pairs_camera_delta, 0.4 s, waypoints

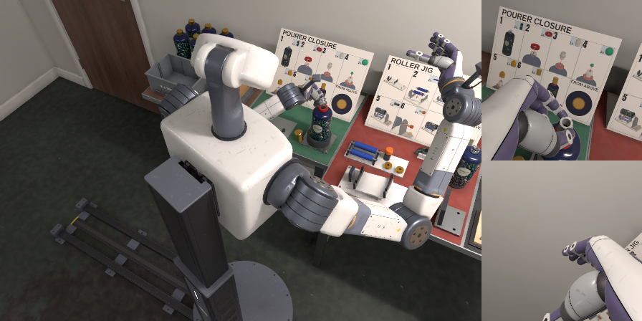R 488 -306 1004, -64 -65 41, 77 -49 41, 96, tips 15 -12 123, 21 106 124, 4 106 125, -13 107 122, -28 104 102. L 309 -232 1419, 75 36 56, 8 79 -61, 6, tips 15 -32 124, 16 -60 125, 7 -46 63, -10 -43 56, -22 -42 51. Base. Camera 2012, -6 -63 -78

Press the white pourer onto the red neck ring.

R: position x=-1 y=+0 z=-1 | L: position x=+2 y=+8 z=+9 rotation rx=+0.0 ry=+0.1 rz=+0.0 grip=-6 thumb thumb_x=+1 thumb_y=-14 thumb_z=-4 index index_x=+2 index_y=+13 index_z=-5 middle middle_x=+0 middle_y=+0 middle_z=+0 ring ring_x=+0 ring_y=+0 ring_z=+0 little little_x=+0 little_y=+0 little_z=+0
